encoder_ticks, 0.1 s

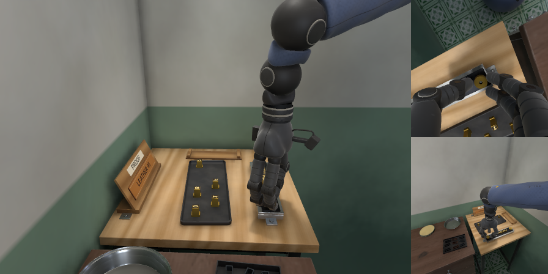R joints 119 34 -121 108 -69 18 68, 747 -187 50, 0 1 -100, -4 100 1, 23, tips 0 -23 176, 15 22 178, -15 23 178. Torso joints 569. Base. Camera 529 341 406, 56 -75 -36, -80 -60 -1
3399,2436,666,3274,1264,2251,2826,23,0,-23,176,15,22,178,-15,23,178,569,0,0,2048

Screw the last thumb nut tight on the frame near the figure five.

3415,2426,641,3273,1286,2263,2545,24,0,-23,177,15,22,178,-15,23,178,568,0,0,2048
